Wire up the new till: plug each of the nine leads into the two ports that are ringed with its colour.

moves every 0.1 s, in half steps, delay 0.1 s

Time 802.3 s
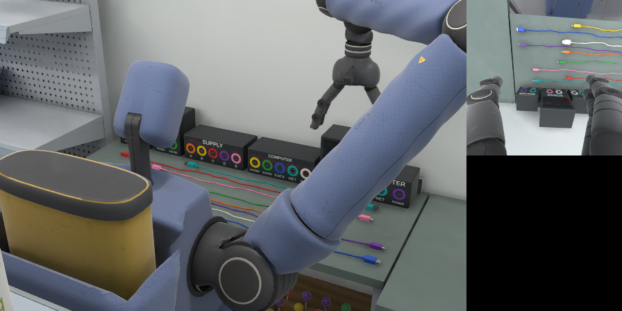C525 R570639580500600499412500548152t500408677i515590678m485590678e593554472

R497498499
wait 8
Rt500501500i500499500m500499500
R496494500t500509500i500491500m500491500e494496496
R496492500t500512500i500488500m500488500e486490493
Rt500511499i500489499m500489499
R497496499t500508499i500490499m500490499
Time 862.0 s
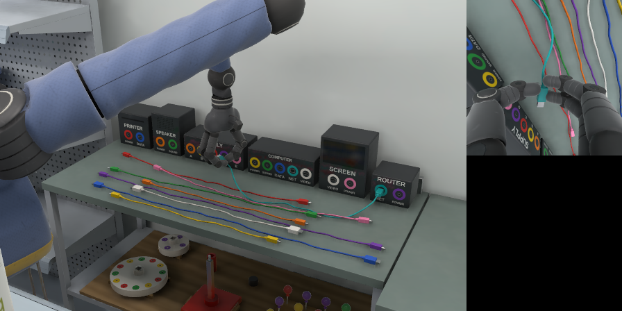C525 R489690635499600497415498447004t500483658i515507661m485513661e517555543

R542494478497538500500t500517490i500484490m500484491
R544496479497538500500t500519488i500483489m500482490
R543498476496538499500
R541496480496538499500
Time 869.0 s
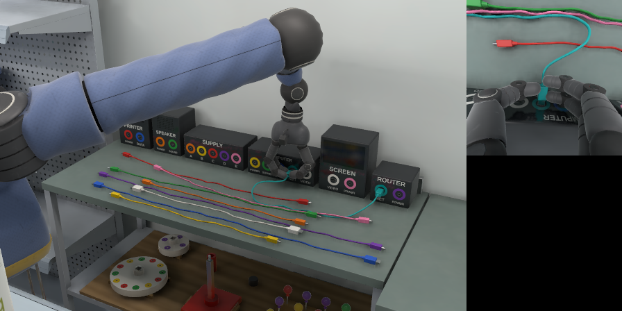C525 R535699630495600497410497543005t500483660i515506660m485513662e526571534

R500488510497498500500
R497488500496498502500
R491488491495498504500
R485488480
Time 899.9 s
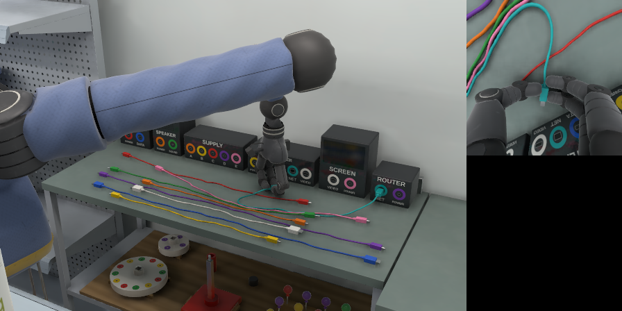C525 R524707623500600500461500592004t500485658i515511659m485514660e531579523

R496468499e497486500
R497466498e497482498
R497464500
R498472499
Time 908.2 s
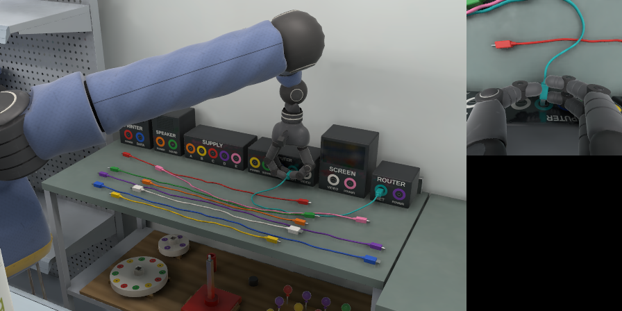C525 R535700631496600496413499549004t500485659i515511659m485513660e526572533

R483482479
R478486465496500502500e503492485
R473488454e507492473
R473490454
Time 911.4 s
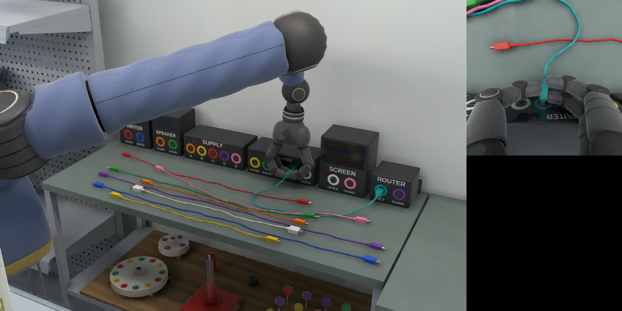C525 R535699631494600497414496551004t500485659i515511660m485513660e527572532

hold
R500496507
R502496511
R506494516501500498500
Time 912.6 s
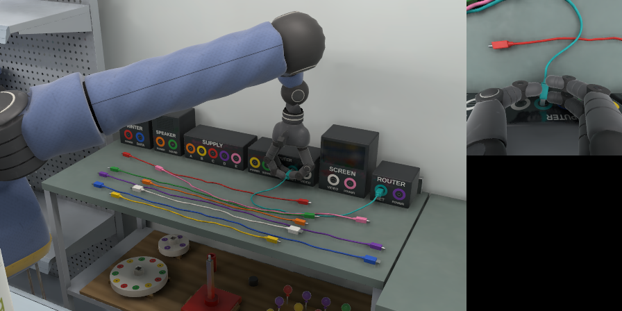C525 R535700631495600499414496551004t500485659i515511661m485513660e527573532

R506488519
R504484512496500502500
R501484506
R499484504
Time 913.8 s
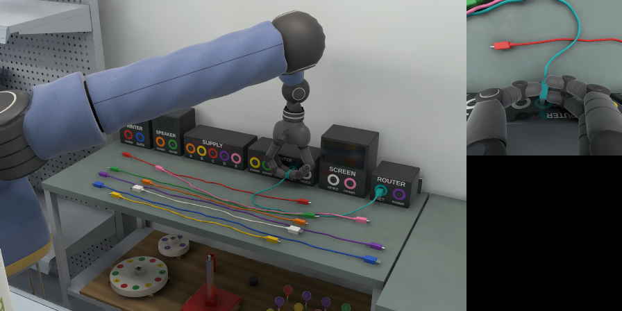C525 R535699631494600498414496551004t500485659i515511660m485513661e527572532

R511488527
R509488528501500498500t500524483i500480488m500478487
hold
hold
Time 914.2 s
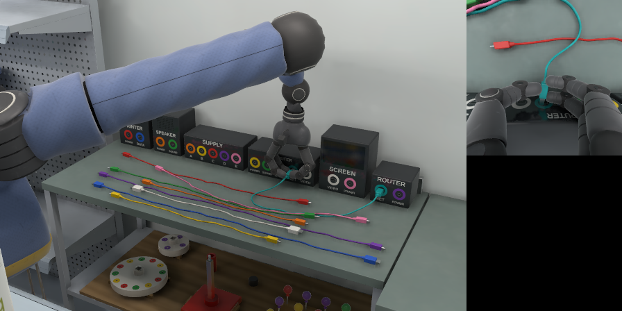C525 R535699631495600498414496551004t500485659i515511660m485513661e527573532

hold
R506488519
R501486508
R496488499
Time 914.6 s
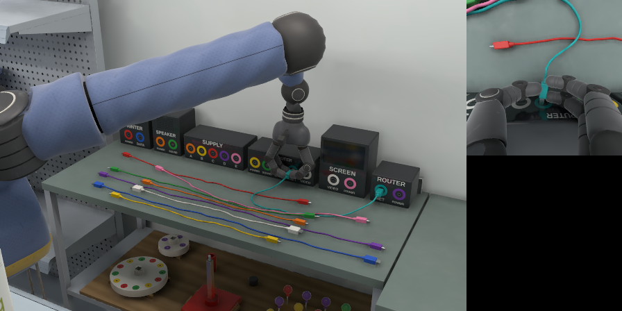C525 R535699631495600499414496551004t500485660i515511660m485512661e527573532

R490488490
R483486479496500502500e502492487
R478488465e504492481
R474490457e507496469
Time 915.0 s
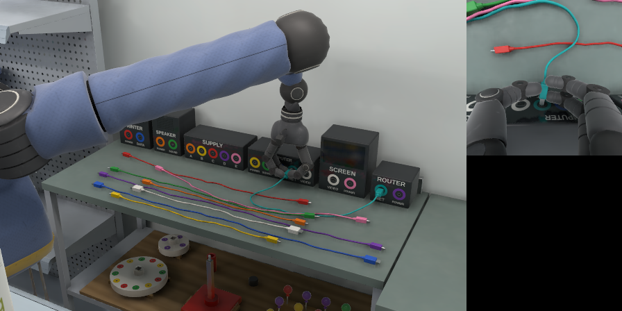C525 R533698629494600498414496551004t500485660i515511660m485512661e528571529

R473492454e509498462
R482494470
hold
hold
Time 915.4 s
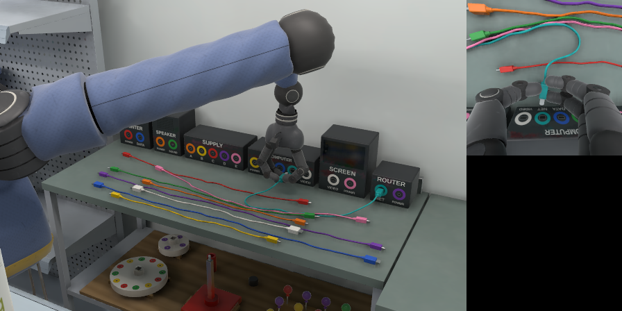C525 R529697621494600498414496551004t500485660i515511660m485512661e529569521

hold
hold
R498492499
R498492499t500517488i500488492m500486491
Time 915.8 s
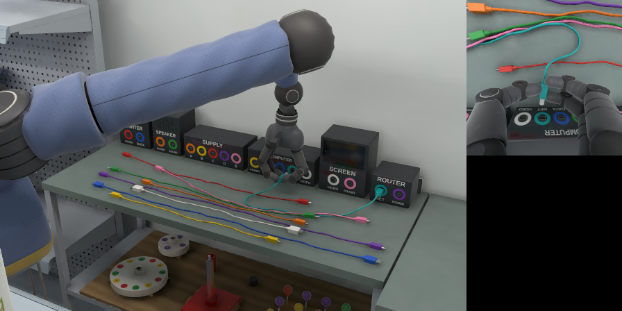C525 R530697621494600497414496551004t500485660i515511660m485512661e529569522

Rt500502496i500502497m500500496
Rt500491501i500512500m500510499
Rt500489501i500513500m500512499
Rt500490500i500512501m500511500
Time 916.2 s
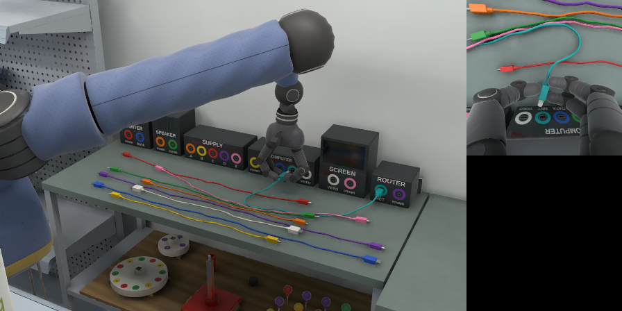C525 R530697621494600497414496551014t500480659i515518659m485517659e529569522

Rt500496499i500505500m500505500
Rt500500499i500501500m500501500
Rm500499501
Ri500499500
hold
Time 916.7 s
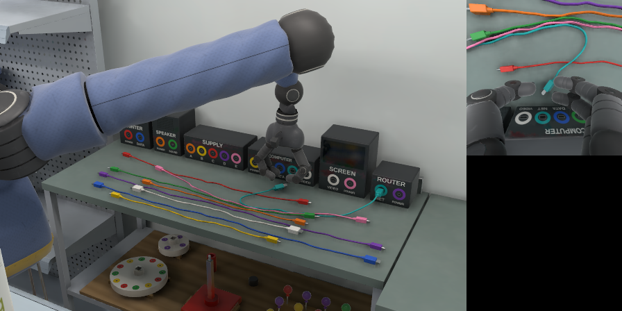C525 R530697621494600497414496551027t500475658i515525660m485524660e529569522

hold
R495478504501508498500
R494466508501518498500
R495476511501526496500
R495500511501530496500
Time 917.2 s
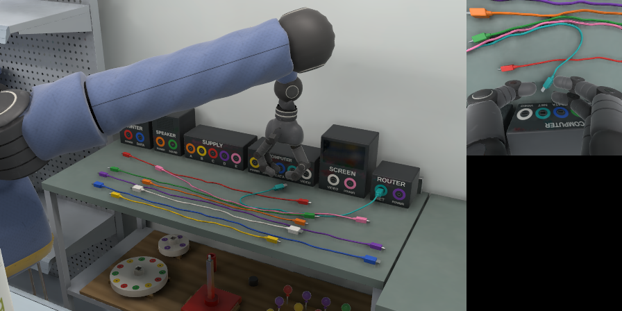C525 R529693622494600498417496556027t500475658i515524660m485524660e529568521

R494516513501532496500
R495520511501532496500
R495522511501532496500
R495520511501528496500e500518517
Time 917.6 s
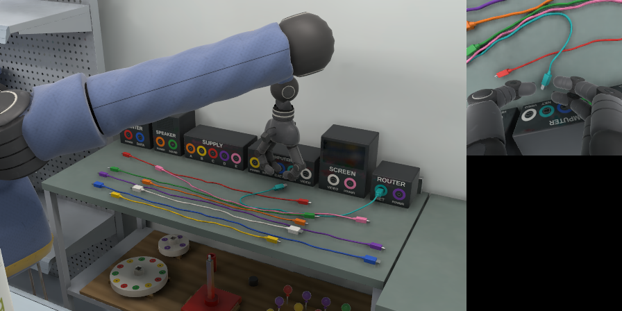C525 R529696625498600499432499574027t500475658i515524660m485524660e529571523

R495512507501518496500
hold
hold
hold
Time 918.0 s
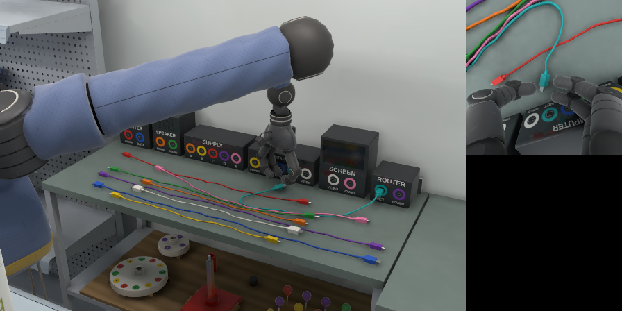C525 R529699626500600500444500583027t500475658i515524660m485524660e529573524

R491508496500508500500
R485522494500516500500
R486528492500514500500
R489524495500508500500
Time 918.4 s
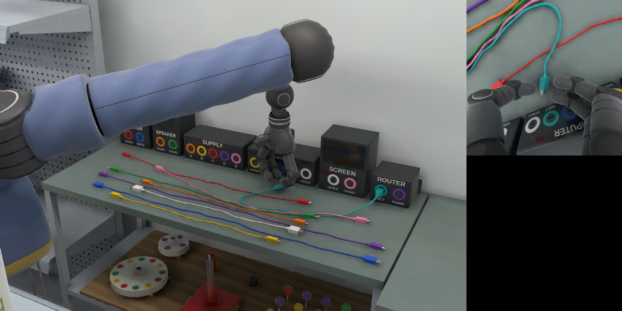C525 R527701625500600500448500586027t500475658i515524660m485524660e530575524

R494520498500504500500
R496518499
R497510500
hold
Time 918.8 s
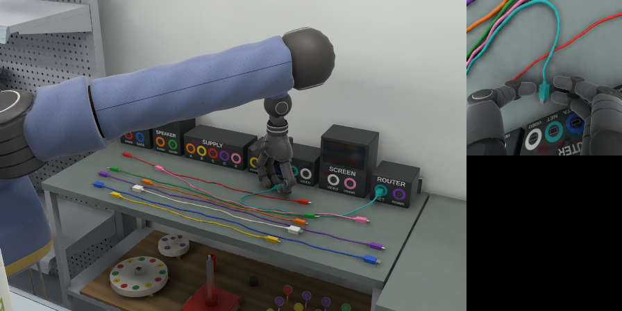C525 R526707625500600499452500588027t500475658i515524660m485524660e530579525

hold
hold
Rt500504500i500496500m500495499
hold
Rt500504500i500496500m500495500
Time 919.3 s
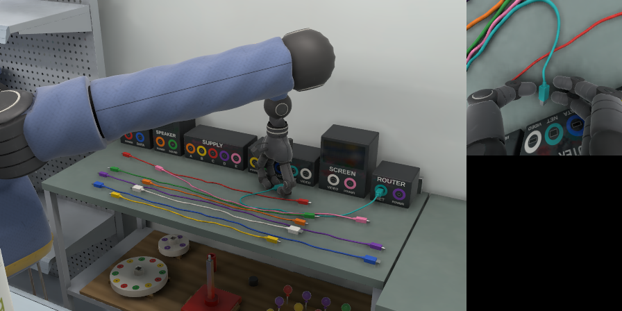C525 R526707625500600500452500588025t500476658i515523660m485523660e530579525

Rt500503500i500496500m500495500
Rt500503500i500496500m500495500
Rt500503500i500496500m500495500
Rt500498500i500496501m500501500
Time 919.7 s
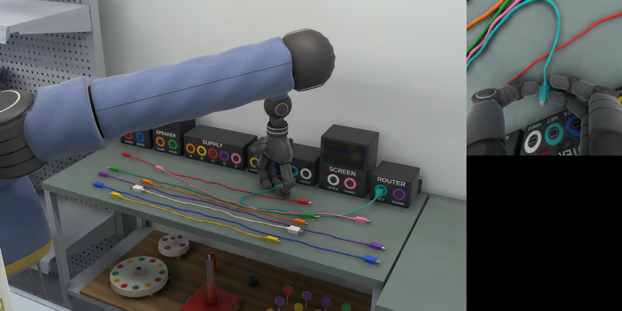C525 R526707625500600500452500588015t500480659i515518660m485517660e530579525

Ri500496501
Ri500495500
Ri500495500
Ri500495500
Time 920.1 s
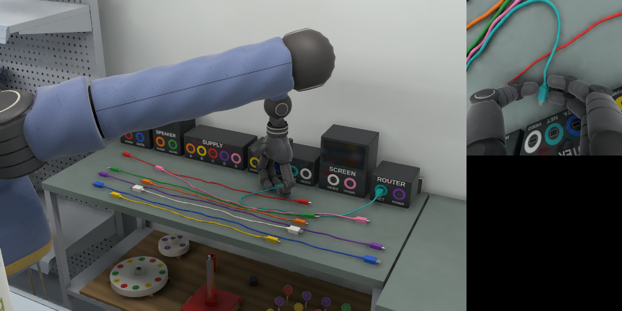C525 R526707625500600500452500588014t500478659i515513660m485517660e530579525

Ri500495500
Rt500510496i500494496m500493497
Rt500519490i500489492m500486493
Rt500521488i500486490m500483491
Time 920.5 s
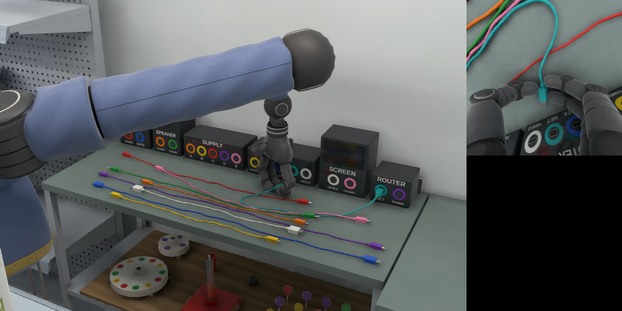C525 R526707625500600500452500588009t500480658i515508660m485516660e530579525

hold
Rt500518490i500485491m500484492
Ri500484491
hold
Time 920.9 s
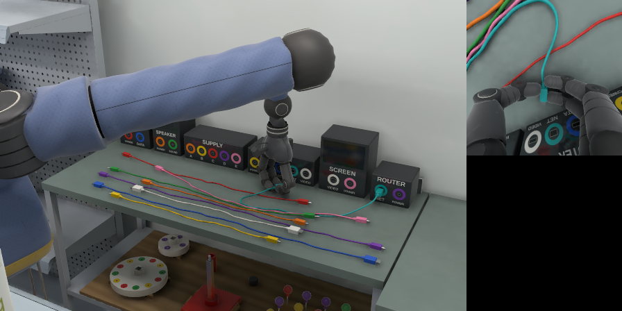C525 R526707625500600500452500588005t500484657i515509659m485514659e530579525

Rt500519489i500483490m500483491
hold
hold
hold
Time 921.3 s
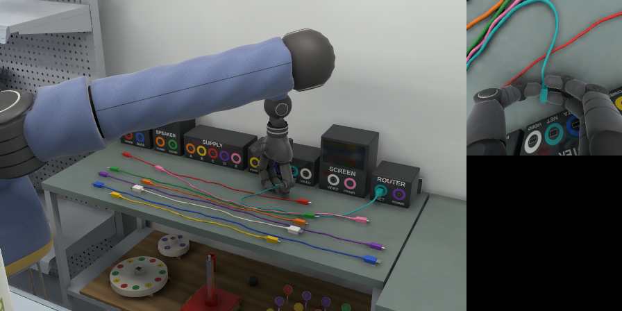C525 R526707625500600500452500588004t500484657i515509660m485514660e530579525

R498496499
R498490499
R497480498
R496472499
R497468500e498484496
R498466499e497482498
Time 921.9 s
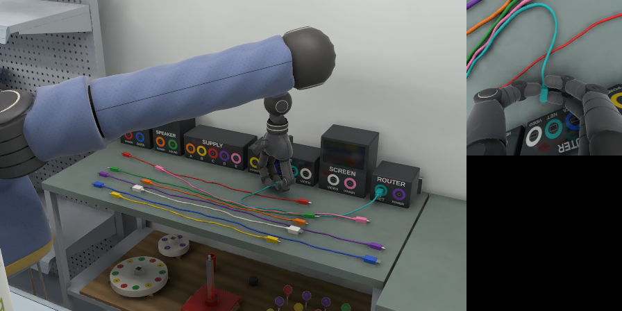C525 R526704625500600500452500588004t500484657i515509660m485514660e530577524

R498466499
R497472500
hold
hold
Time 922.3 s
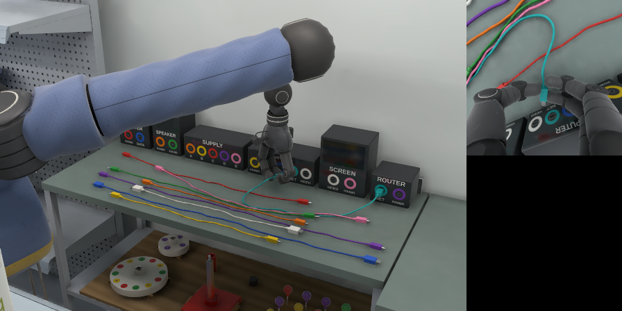C525 R526698625500600500452500588004t500484657i515509660m485514660e530573523

hold
R499478494499486502500
R502462490498472503500
R503464485498466503500t500520488i500482489m500482490
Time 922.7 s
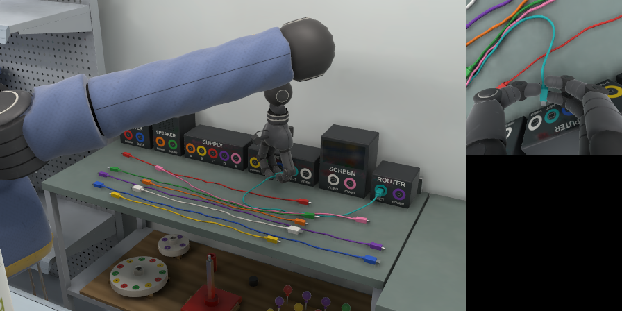C525 R527697624499600499448500586004t500484657i515509660m485514660e530573523

R500482483498464503500t500522486i500480488m500481489
R500494483495464504500e497490505
R502502487495466504500e495490511
R506514495496468502500
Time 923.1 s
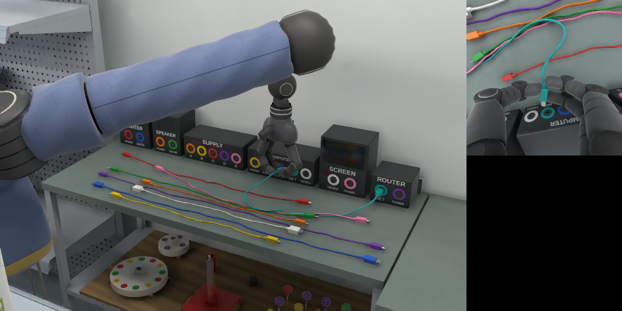C525 R527692621497600497428500570004t500485657i515509660m485514660e529569521

R509526501496472502500
R508520503497482500500
hold
hold
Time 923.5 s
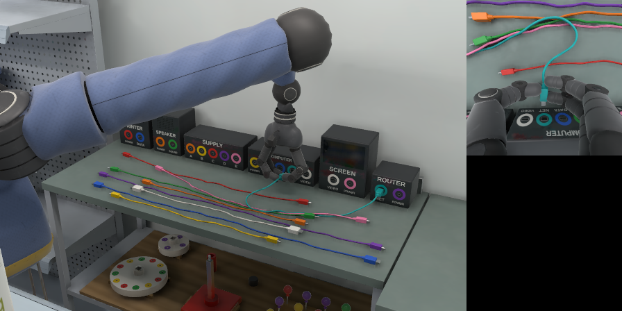C525 R530697621496600494416500554004t500485657i515509660m485514660e528569525

hold
hold
R504496512
R510494524
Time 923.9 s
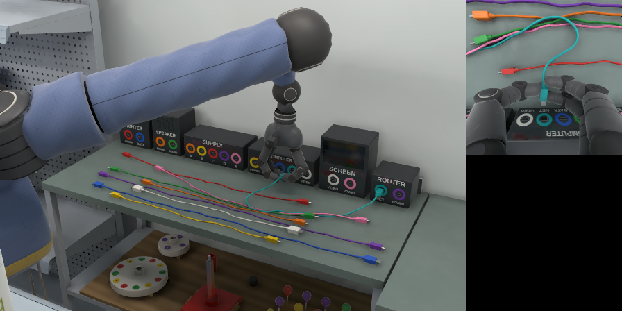C525 R530697620496600494416500554004t500485657i515509660m485514660e528569525

R512494528499498502500
R510494524
R509496519502498501500
R507496515
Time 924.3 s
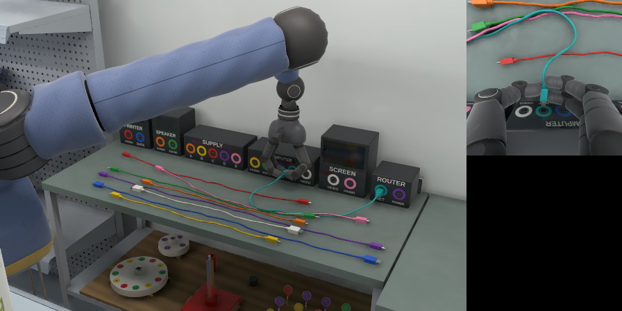C525 R532696626495600493415499553004t500485657i515509660m485514660e527569530

R505500511
R501506508
R500508507
R500506507
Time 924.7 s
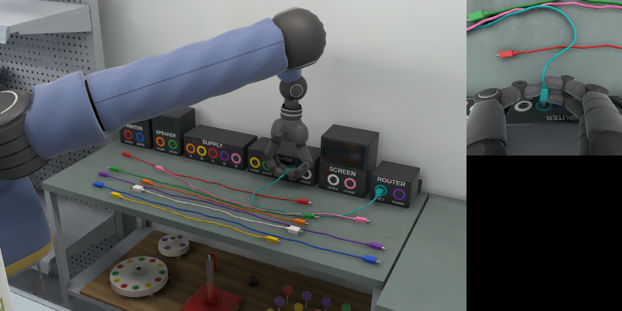C525 R534697628495600494415499553004t500485657i515509660m485514660e526571532

R501504506
R500502503
R502500501
hold
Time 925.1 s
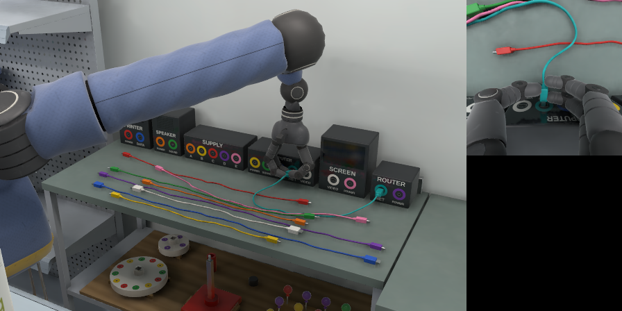C525 R535699629495600494415499553004t500485657i515509660m485514660e526572533

R496496502
R491496506
R494496505
R500496503
